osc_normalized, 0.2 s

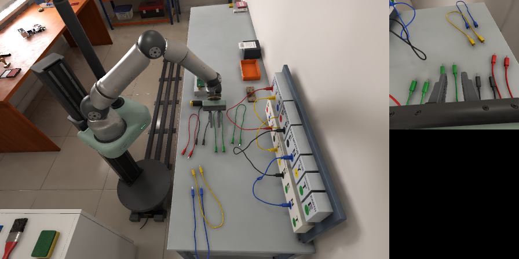R 479 275 902, 40 -70 -60, -87 -49 0, 25. Base. Camera 809 -284 1710, -39 48 -79, 84 53 -10

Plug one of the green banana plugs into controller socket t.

[-0.015, -0.003, -0.068, -0.035, -0.009, 0.087, 0.55, 0.000, 0.000, 0.000]
